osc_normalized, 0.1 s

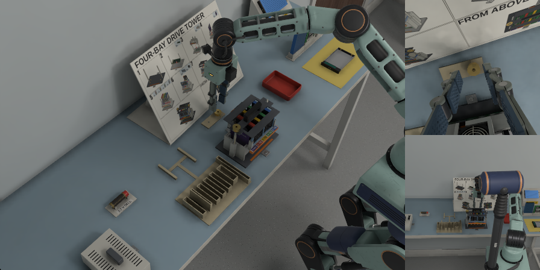R 605 235 67, 0 0 -100, 12 -99 0, 38. Base. Camera -147 1064 1212, 45 -46 -76, -68 -73 4

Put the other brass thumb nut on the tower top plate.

[-0.006, 0.000, -0.053, 0.000, 0.000, 0.000, 0.45, 0.000, 0.000, 0.000]
